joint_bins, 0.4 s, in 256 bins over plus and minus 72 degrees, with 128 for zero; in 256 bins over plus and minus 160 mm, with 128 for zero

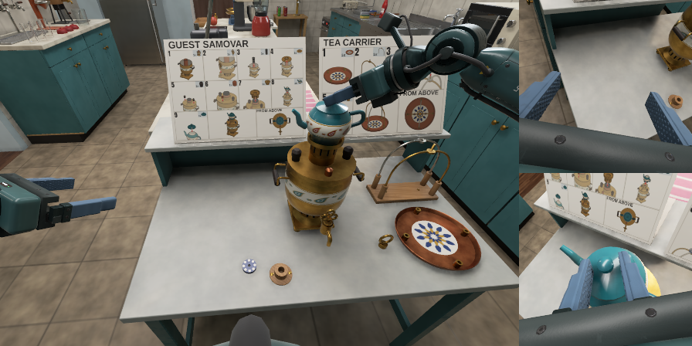R joints 85 53 -70 94 -89 52 -4, 609 -182 1138, 59 55 -59, 68 -73 0, 32. L joints -2 45 23 136 -113 78 -2, 422 294 1049, 72 -38 -58, -47 -88 0, 102. Torso joints 410. Base. Camera 114 -3 1347, 76 -2 -64, -3 -100 0

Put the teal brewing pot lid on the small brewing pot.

133 135 133 131 136 137 126 166 128 128 128 128 128 128 128 237 128 128 128 128
